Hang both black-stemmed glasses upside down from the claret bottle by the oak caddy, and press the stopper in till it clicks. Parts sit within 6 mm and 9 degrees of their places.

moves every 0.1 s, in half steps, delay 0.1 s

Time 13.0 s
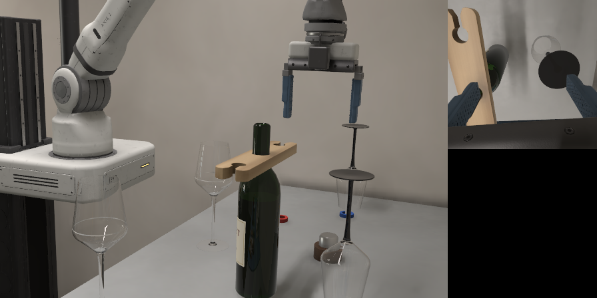C511 R550535468499600501593501464104e476459520

R555564452498494499500
R532556470
R514544483
R502522494
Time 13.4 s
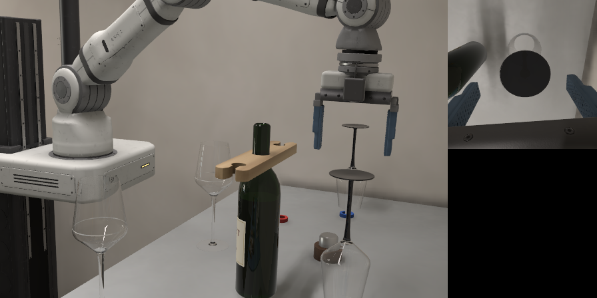C511 R559546461499600500594501466104e483470514

R500506500
hold
hold
R500512500500500500491
R500526500
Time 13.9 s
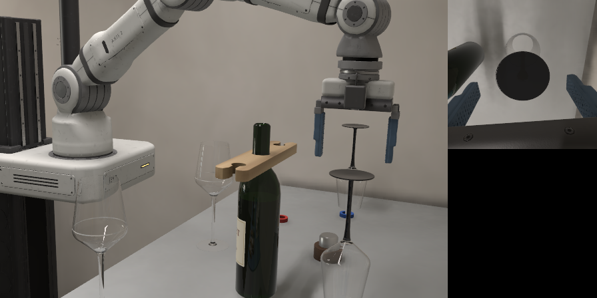C511 R559548461500600500594500466104e484472513

R500542500
R500550500500500497500
R500546500
R498538499
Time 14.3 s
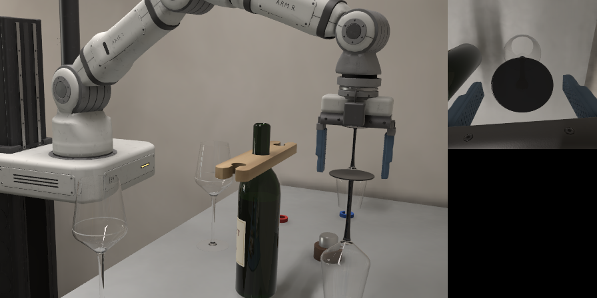C511 R559556461500600500594500466095e485474513

R500528500
R500520500
R500510500
hold
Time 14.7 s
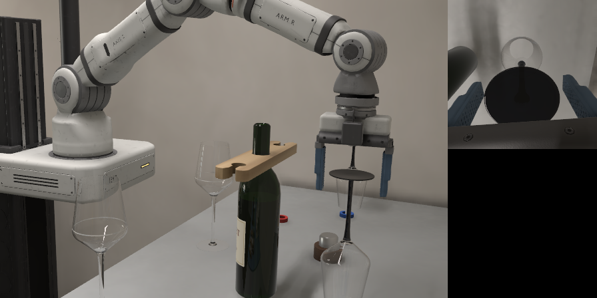C511 R559563461501600500594499466095e486476512

hold
R499500502500500500474
hold
R500498500
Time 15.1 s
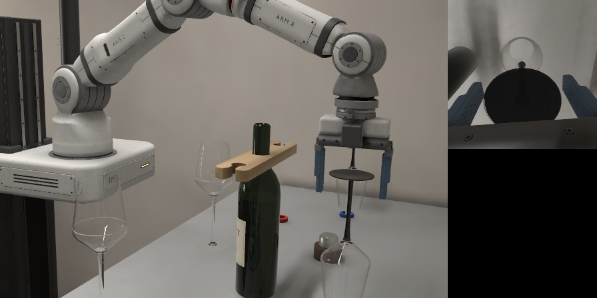C511 R559563461501600500594499466086e486476512

hold
hold
hold
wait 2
R497482497499500502490
